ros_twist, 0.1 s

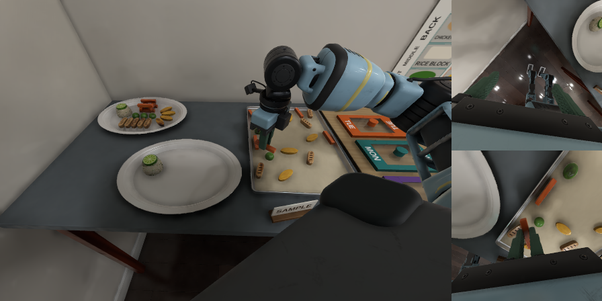R 436 -333 85, 0 0 -100, 28 -96 0, 13. L 374 256 310, -1 0 -100, 0 -100 0, 110. Base. Head -32 45. Camera 185 -43 426, 60 -37 -71, -53 -85 0

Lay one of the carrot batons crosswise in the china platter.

right_twist: {linear: {x: 0.114, y: 0.206, z: 0.002}, angular: {x: 0.03, y: -0.02, z: 0.63}}
right_gripper: {position: 0.010}
left_twist: {linear: {x: 0.000, y: 0.000, z: 0.000}, angular: {x: 0.00, y: 0.00, z: 0.00}}
left_gripper: {position: 0.110}
cmd_vel: {linear: {x: 0.000, y: 0.000}, angular: {z: 0.00}}
head: {pan: 0.00, tilt: 0.00}
